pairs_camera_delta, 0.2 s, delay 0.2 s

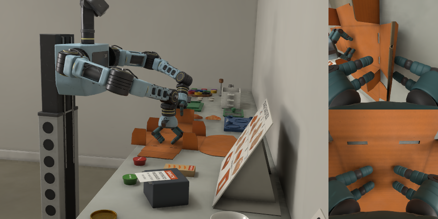R 15 157 1817, -2 98 19, -97 -7 23, 37, tips 19 -26 111, 19 26 111, -19 26 111, -19 -26 111. L 72 47 2022, -15 93 -35, 19 37 91, 36, tips 19 27 111, 19 -26 111, -19 -26 111, -19 27 111. Base. Camera 502, 2 -98 -19

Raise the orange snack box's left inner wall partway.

R: position x=-1 y=+10 z=+2 rotation rx=+0.1 ry=-0.2 rz=+0.3 grip=+7 thumb thumb_x=+0 thumb_y=-6 thumb_z=+3 index index_x=+0 index_y=+6 index_z=+3 middle middle_x=+0 middle_y=+6 middle_z=+3 ring ring_x=+0 ring_y=-5 ring_z=+2 | L: position x=-20 y=-23 z=-94 rotation rx=+3.6 ry=+0.2 rz=-0.6 grip=+6 thumb thumb_x=+0 thumb_y=+5 thumb_z=+4 index index_x=+0 index_y=-6 index_z=+5 middle middle_x=+0 middle_y=-6 middle_z=+5 ring ring_x=+0 ring_y=+5 ring_z=+4
